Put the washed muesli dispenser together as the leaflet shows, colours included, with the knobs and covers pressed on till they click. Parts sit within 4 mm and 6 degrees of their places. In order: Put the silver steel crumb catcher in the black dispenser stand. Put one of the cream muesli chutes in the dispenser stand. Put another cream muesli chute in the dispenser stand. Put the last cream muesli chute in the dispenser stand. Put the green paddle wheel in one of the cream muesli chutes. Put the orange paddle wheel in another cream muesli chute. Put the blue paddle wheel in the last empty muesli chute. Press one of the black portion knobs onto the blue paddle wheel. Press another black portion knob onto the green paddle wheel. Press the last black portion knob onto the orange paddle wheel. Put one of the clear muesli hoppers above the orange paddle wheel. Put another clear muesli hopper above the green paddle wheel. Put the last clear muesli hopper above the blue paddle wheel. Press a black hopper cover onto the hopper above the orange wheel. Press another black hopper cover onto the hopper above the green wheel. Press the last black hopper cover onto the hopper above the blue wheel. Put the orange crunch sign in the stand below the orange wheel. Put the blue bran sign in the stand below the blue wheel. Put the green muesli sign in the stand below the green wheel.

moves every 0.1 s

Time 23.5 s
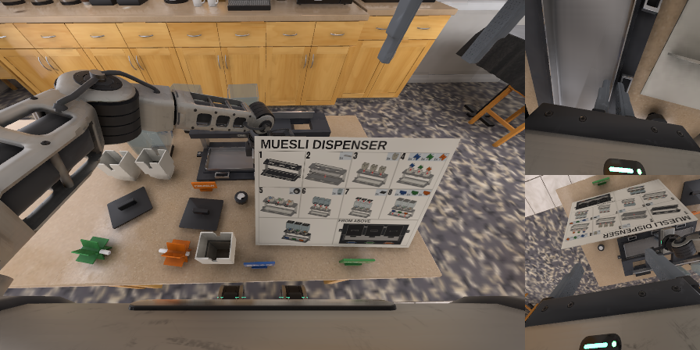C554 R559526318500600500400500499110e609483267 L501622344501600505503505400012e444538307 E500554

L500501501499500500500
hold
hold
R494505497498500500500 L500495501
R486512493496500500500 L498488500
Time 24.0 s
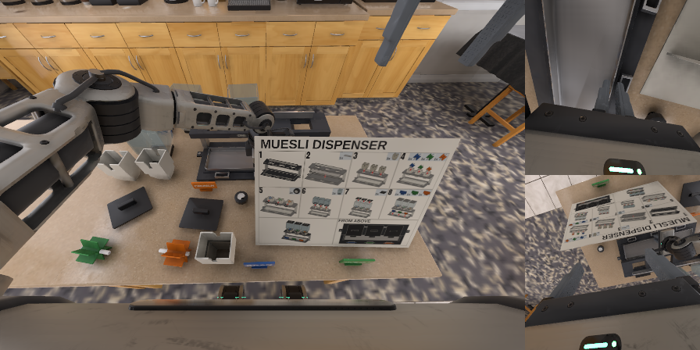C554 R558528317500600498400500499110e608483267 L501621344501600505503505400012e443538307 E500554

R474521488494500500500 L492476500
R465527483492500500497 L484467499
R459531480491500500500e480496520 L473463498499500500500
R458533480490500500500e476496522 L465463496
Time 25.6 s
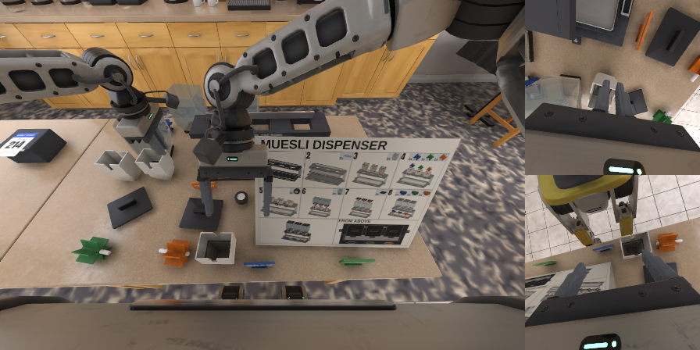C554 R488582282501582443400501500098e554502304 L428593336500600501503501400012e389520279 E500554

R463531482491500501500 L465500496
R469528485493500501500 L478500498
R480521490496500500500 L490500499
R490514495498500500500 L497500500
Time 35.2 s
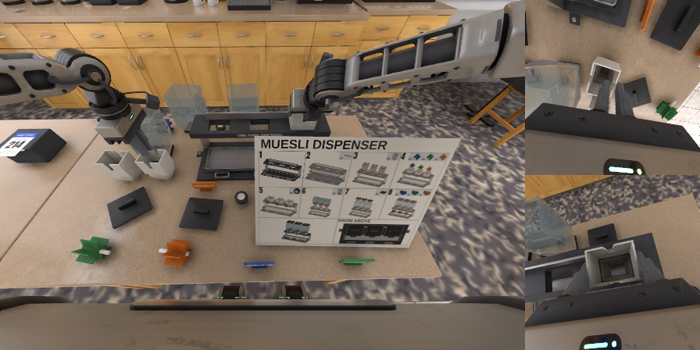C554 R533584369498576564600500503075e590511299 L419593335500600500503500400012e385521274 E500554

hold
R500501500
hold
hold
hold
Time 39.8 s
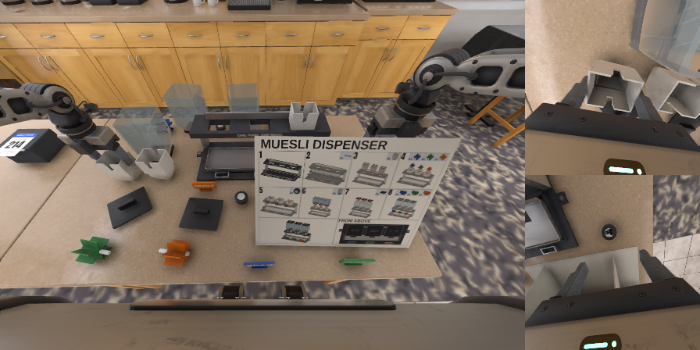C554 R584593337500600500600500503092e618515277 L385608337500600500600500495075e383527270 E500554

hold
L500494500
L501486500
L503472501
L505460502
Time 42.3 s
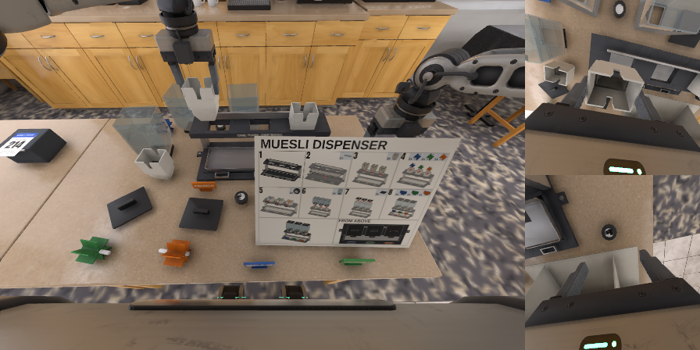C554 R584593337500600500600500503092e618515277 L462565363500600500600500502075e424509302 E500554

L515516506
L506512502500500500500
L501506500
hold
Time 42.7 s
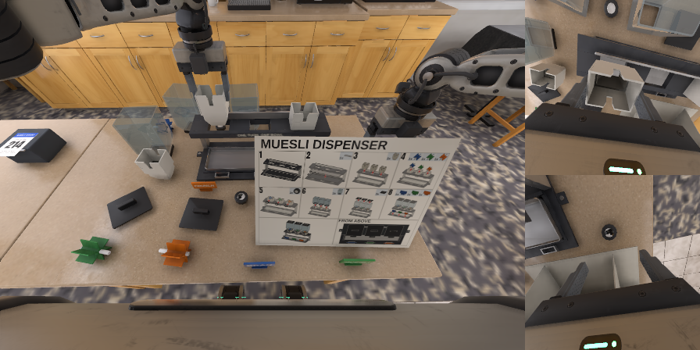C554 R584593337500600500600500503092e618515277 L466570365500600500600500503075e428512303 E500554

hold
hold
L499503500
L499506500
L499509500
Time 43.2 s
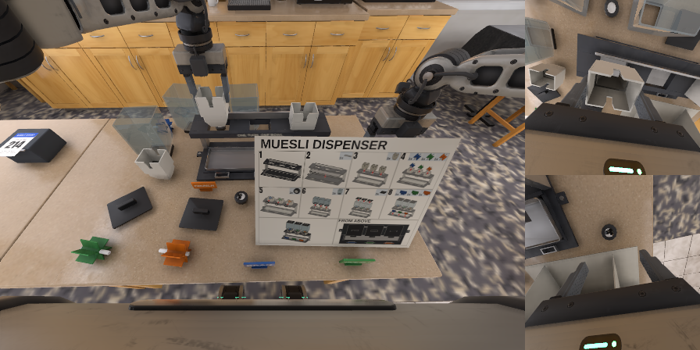C554 R584593337500600500600500503092e618515277 L466571365500600500600500503075e428513303 E500554

L500511500
L500516500
L500519500
L500521500
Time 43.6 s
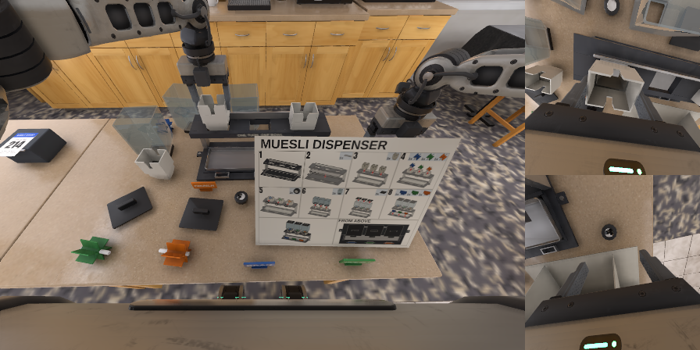C554 R584593337500600500600500503092e618515277 L466578365500600500600500503075e427516304 E500554

L500519500
L500515499
L500509500
L500504500
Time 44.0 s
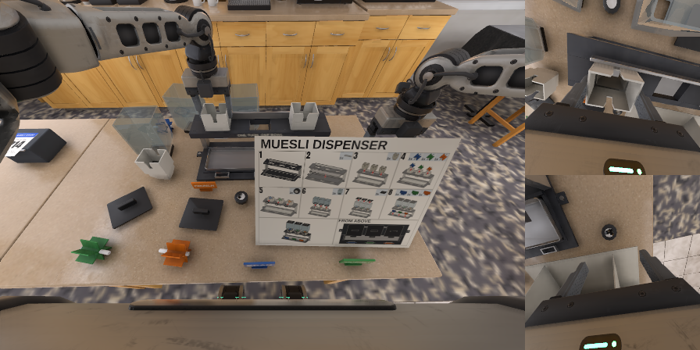C554 R584593337500600500600500503092e618515277 L466584365500600500600500503075e427519304 E500554

hold
L500502500500500500500
hold
L500502500500500500517
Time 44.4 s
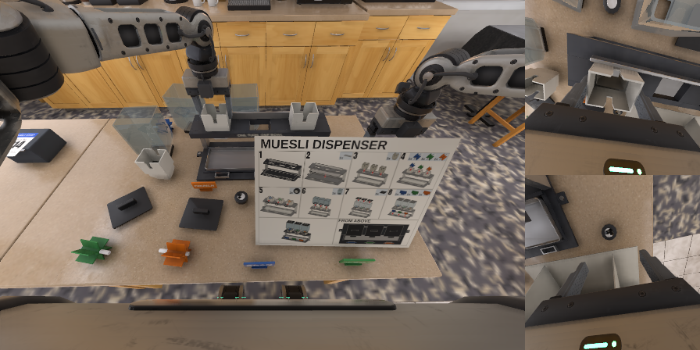C554 R584593337500600500600500503092e618515277 L466584365500600500600500503078e428519305 E500554

hold
hold
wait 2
L500499500
hold
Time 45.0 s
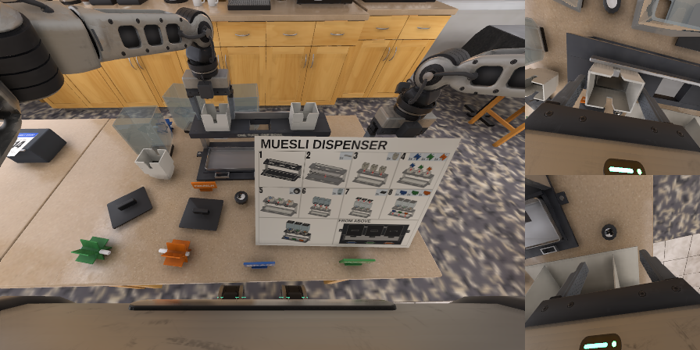C554 R584593337500600500600500503092e618515277 L466585365500600500600500503092e428519304 E500554

hold
hold
L500494500
L500487500
L498478499
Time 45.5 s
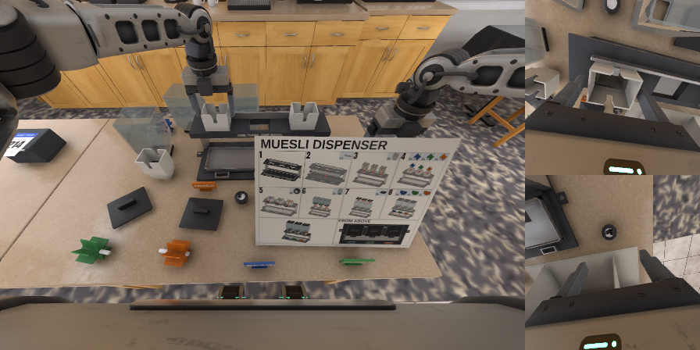C554 R584593337500600500600500503092e618515277 L466582365500600500600500503092e427518304 E500554

L494473497501500500500e492483495
L484476491503501500500e477481489
L472484485505502500503e463483483
L461492480506502499500e451489475
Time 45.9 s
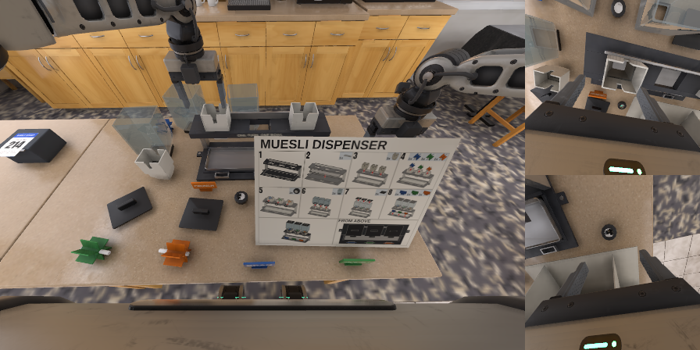C554 R584593337500600500600500503092e618515277 L459573361500600505600500501095e418511300 E500554

L454497477507502499500e446494468
L452500475508502499500e446500463
L453501475508502500500
L455507476508502500500
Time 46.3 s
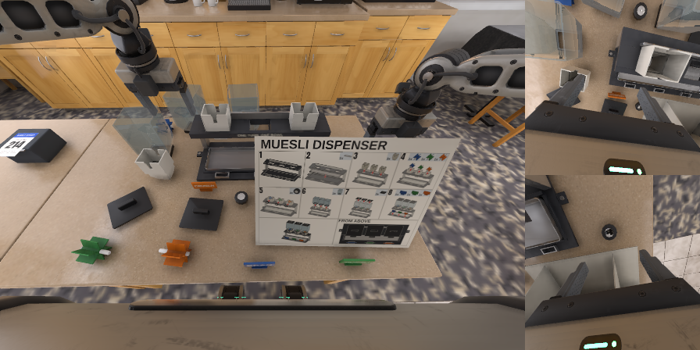C554 R584593337500600500600500503092e618515277 L439572351501599517600499498095e396510284 E500554

L457514478507503500503
L461525480507503500500
L466534483508502500500
L471538485507502500500
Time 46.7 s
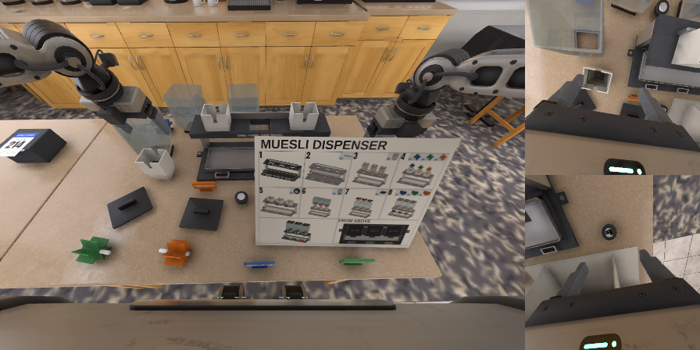C554 R584593337500600500600500503092e618515277 L422582342502596528600500494098e382518267 E500554

L476535488506502500500
L484526492504501500500
L491516496
L497508498
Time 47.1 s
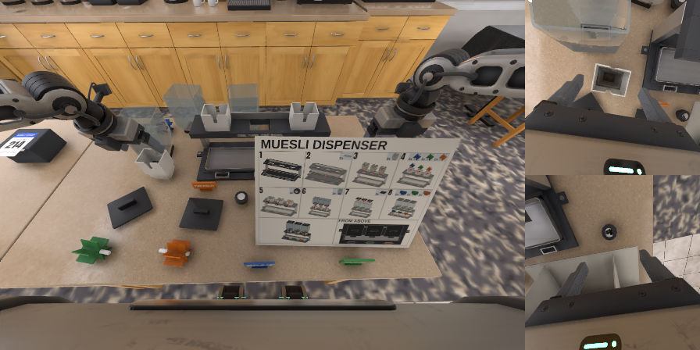C554 R584593337500600500600500503092e618515277 L415594338503594534600500492098e378523260 E500554

L499503499500500500500
hold
hold
L501506502
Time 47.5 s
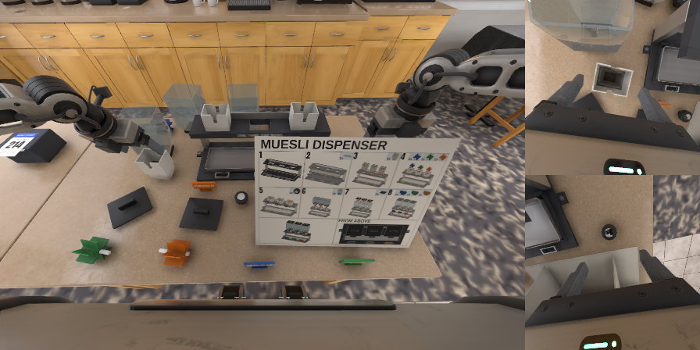C554 R584593337500600500600500503092e618515277 L415594338503594534600500492098e378523259 E500554

L501513503
L501521504e503501508
L500524504e505501511
L500523504
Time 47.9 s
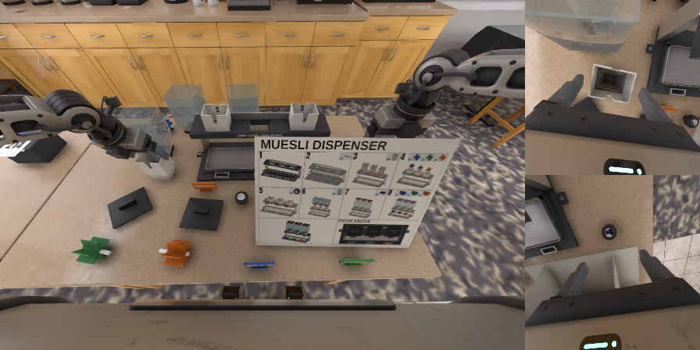C554 R584593337500600500600500503092e618515277 L415602339503594534600500492098e379524263 E500554

L500518504
L500511502
L500505501
hold
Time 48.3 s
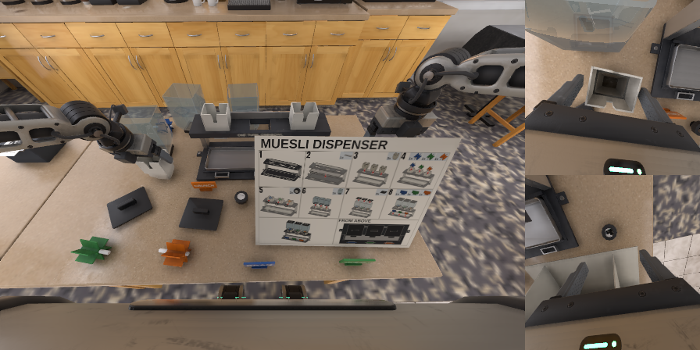C554 R584592337500600500600500503092e618515277 L415607340503594534600500492098e380525266 E500554

L500501500
L500500500500500500466
L500500500
hold
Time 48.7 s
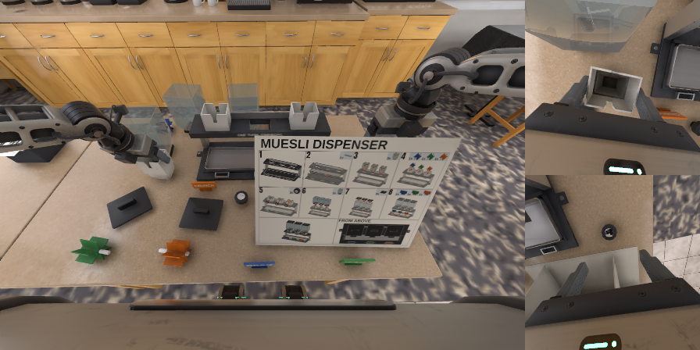C554 R584592337500600500600500503092e618515277 L415608340503594534600500492075e380525266 E500554

hold
hold
hold
L501494500
L502486499
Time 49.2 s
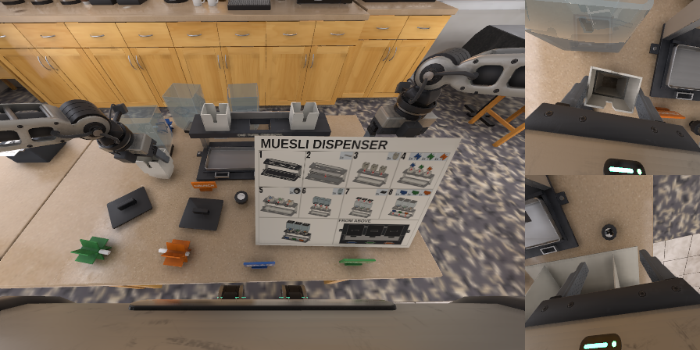C554 R584592337500600500600500503092e618515277 L415606340503594534600500492075e380525265 E500554

L507473498
L513463496500499500500
L521456494
L526454492500499500500
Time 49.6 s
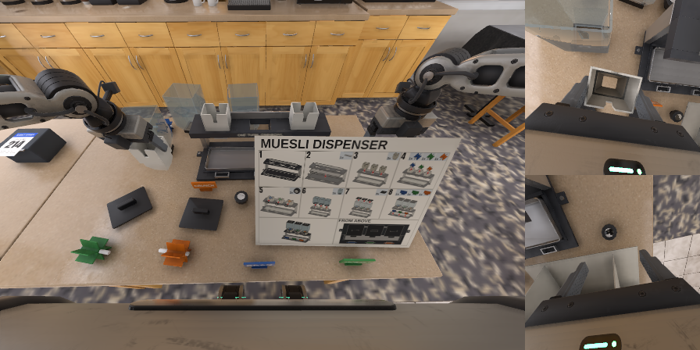C554 R584592337500600500600500503092e618515277 L422590338502594534600500493075e379521263 E500554

L528453491500499500500e504483504
L529453491
L529453491500499500500
L529453491499498500500
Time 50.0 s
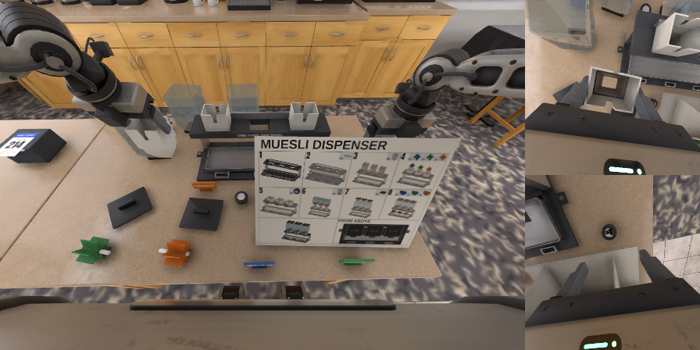C554 R584593337500600500600500503092e618515277 L434570334501594535600500495075e381515265 E500554

L530453491
L531456492500499500500e515475513
L536466495500499500500
L542476498
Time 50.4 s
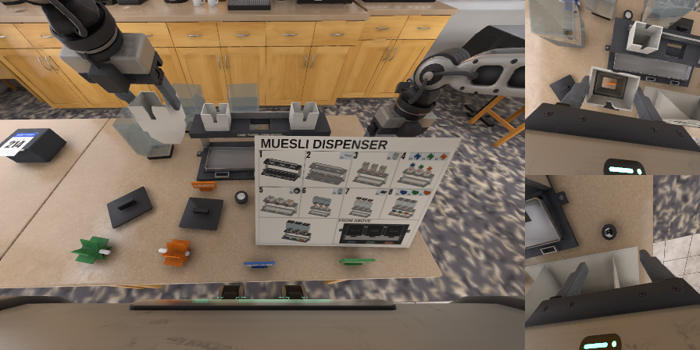C554 R584592337500600500600500503092e618515277 L449552332501594534600500497075e387504271 E500554

L548488504500499500500
L551496511500499500500
L549500521500499499500e542486533
L545500529500499499500
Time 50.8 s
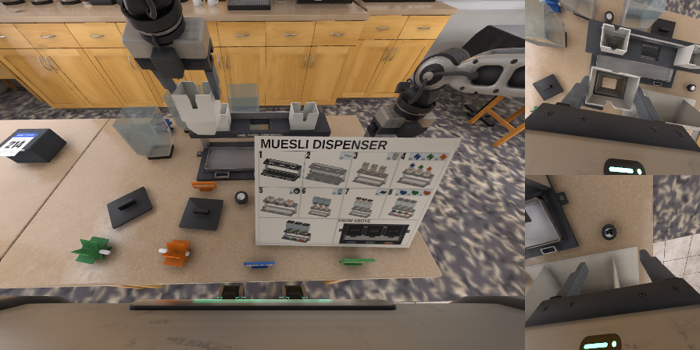C554 R584593337500600500600500503092e618515277 L470551338500594534600500499075e403497285 E500554

L543501534500499500500
L542501537501499500500
L541503538501498499500
L538507537
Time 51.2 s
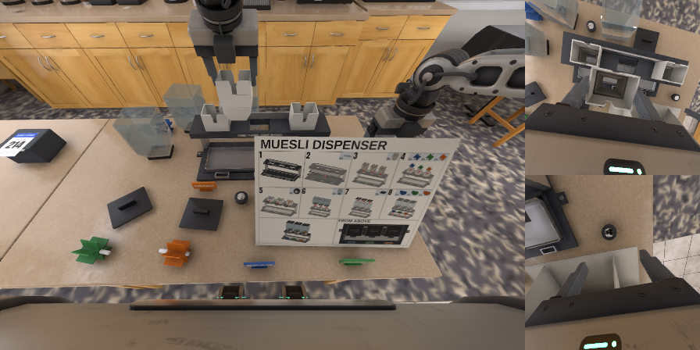C554 R584593337500600500600500503092e618515277 L488552354499594533600500501075e424497297 E500554

L533517535501499500500
L527528531
L519535525501499500500
L511535518
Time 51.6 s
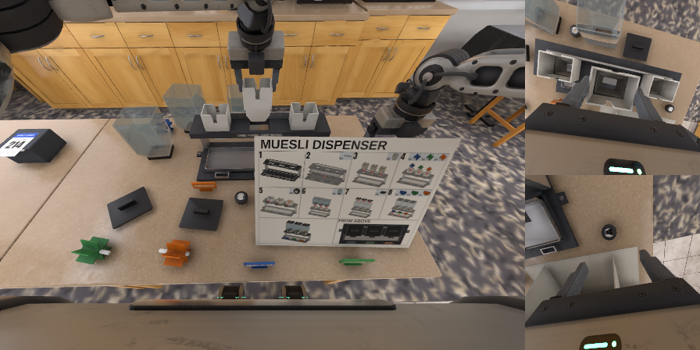C554 R584593337500600500600500503092e618515277 L499564365499594534600500503075e440505304 E500554

L505527510
L501517504
L499507501
hold
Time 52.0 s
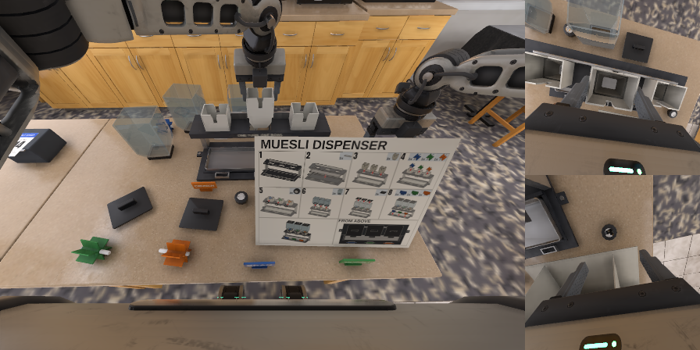C554 R584593337500600500600500503092e618515277 L500570367499594534600500503075e443510305 E500554

L499500500
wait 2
L500500501502500500500
L500500501503500500500
L500504500503500500500
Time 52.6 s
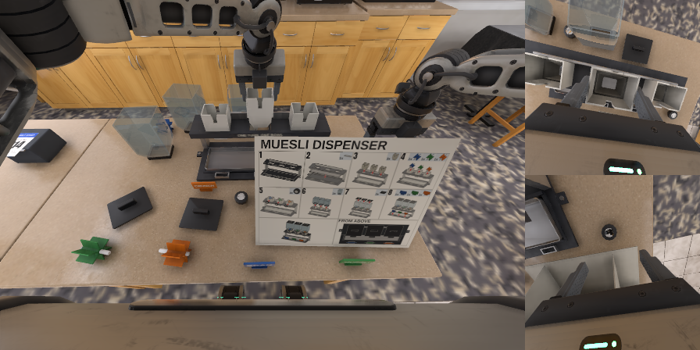C554 R584593337500600500600500503092e618515277 L500570367499593536600500503075e442510305 E500554

L500509500
L500515500
L500519500
L500521500
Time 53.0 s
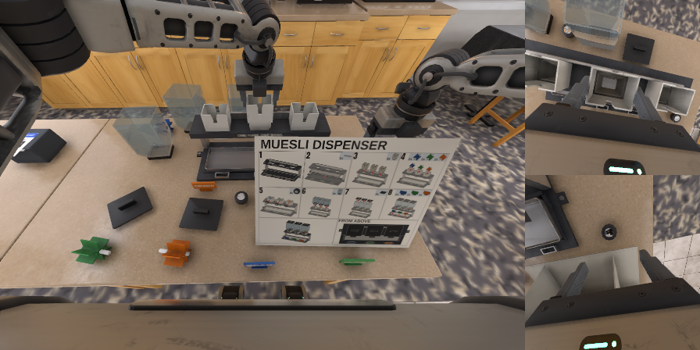C554 R584593337500600500600500503092e618515277 L500576367499593538600500503075e442512306 E500554

L500520500
L500514499
L500509499
L500504500
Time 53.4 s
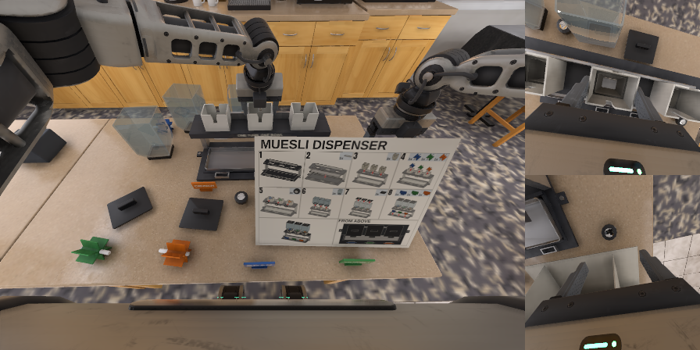C554 R584593337500600500600500503092e618515277 L499582367499593538600500503075e442515306 E500554

L500502500
hold
hold
L500502500500500500517
hold
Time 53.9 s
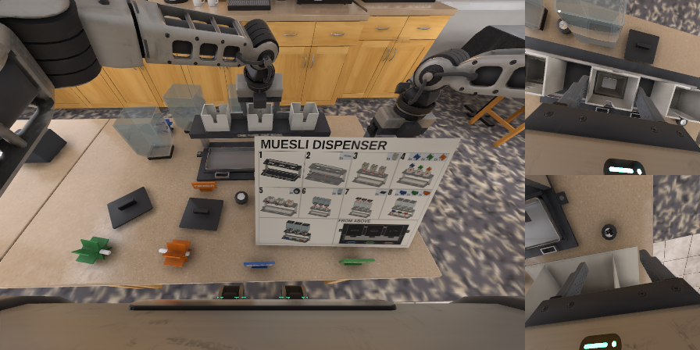C554 R584593337500600500600500503092e618515277 L499583367499593538600500503092e442515306 E500554

hold
hold
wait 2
L500494498
L499487495
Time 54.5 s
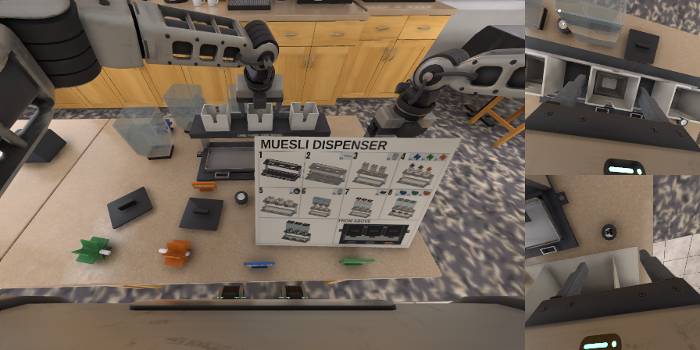C554 R584593337500600500600500503092e618515277 L500582367499593538600500503092e442515306 E500554

L498479490e493483496
L494476485499498499493
L483479479496494498500
L472487474493491497492
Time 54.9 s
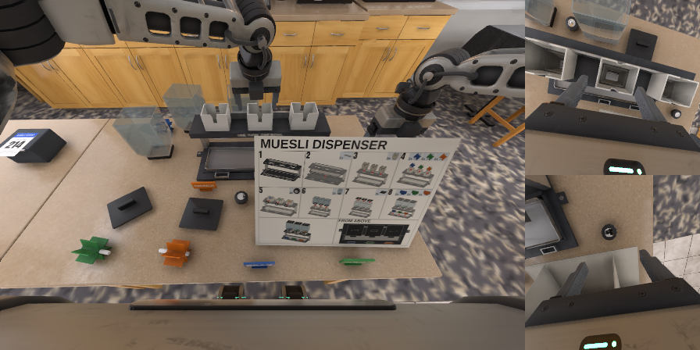C554 R584593337500600500600500503092e618515277 L496573361499593536600499507085e436508304 E500554

L462494470491488497500
L456499466490485497492
L453501465490484497500
L452501465489484497492
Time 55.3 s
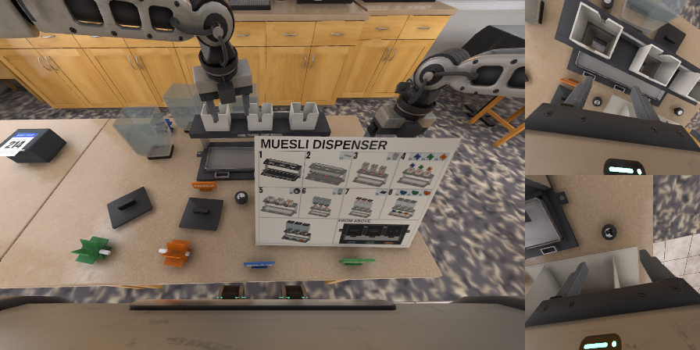C554 R584593337500600500600500503092e618515277 L479571347498597523596496527069e418505298 E500554

L452501466489484498500e460498478
L453501465489484499491
L453501465489484500500
L452501465489484500492
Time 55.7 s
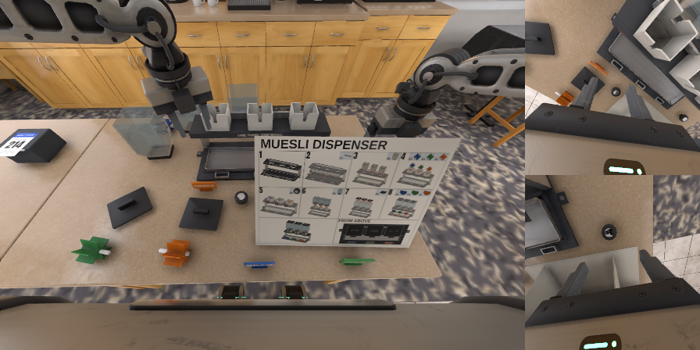C554 R584593337500600500600500503092e618515277 L459571332497600508587499549052e401506288 E500554

L452501466490484501500
L452501465490484502492
L453500465489484502500
L453501465489484502493e474508465
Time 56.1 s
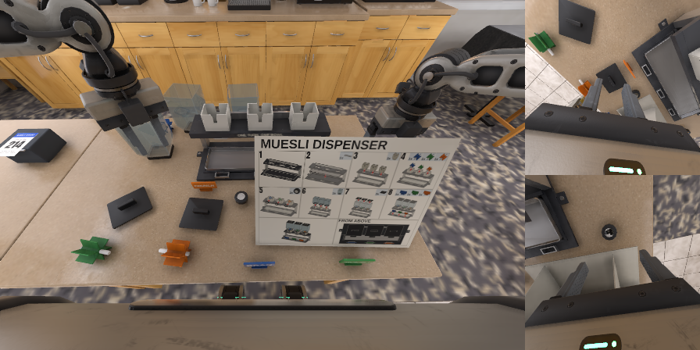C554 R584593337500600500600500503092e618515277 L438571317496600493573508567036e387509273 E500554

L454507467490484503500
L457513468490484504497
L459523470490484505500
L462531472490484506497
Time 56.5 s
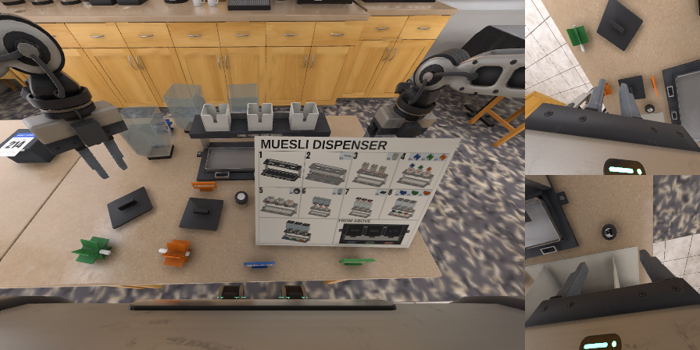C554 R584593337500600500600500503092e618515277 L420577303495597477555522581026e378516259 E500554

L464535473490484506500
L465536474490485506497
L465537474490485507500
L465536475491486507497
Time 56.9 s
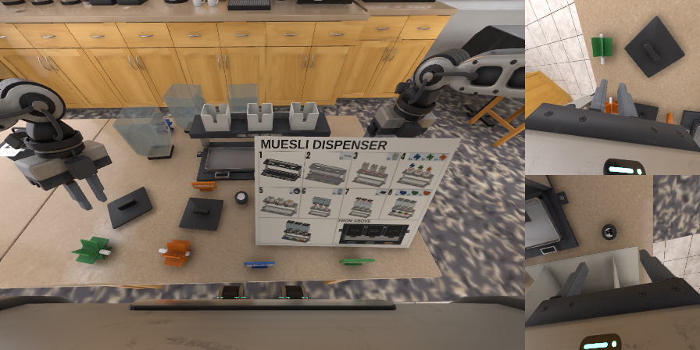C554 R584593337500600500600500503092e618515277 L405593291493592462533538586020e375523251 E500554

L468535477492487507500
Re500499500 L472532479493489507500e498513493
L481524486495493505500
L490515493498496503500
